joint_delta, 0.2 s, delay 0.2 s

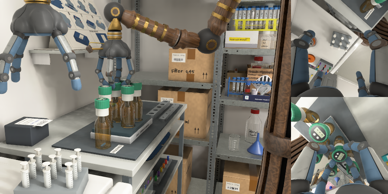R joints 16 22 -54 98 18 -111 115, 578 4 208, 0 0 -100, 31 -95 0, 49, tips 0 -35 178, 35 -6 178, 7 33 177, -33 5 176. L joints 94 58 -102 122 57 -98 118, 477 452 291, 0 0 -100, -1 -100 0, 195, tips 0 110 179, 110 0 179, 0 -110 179, -110 0 179. Torso joints 673. Base. Camera -72 910 398, 48 -85 -22, -87 -49 1

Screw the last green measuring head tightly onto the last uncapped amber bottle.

R499500501501500497503502t500499500i500500500m500500500r499500500 L500500499500499500500500 B500500500
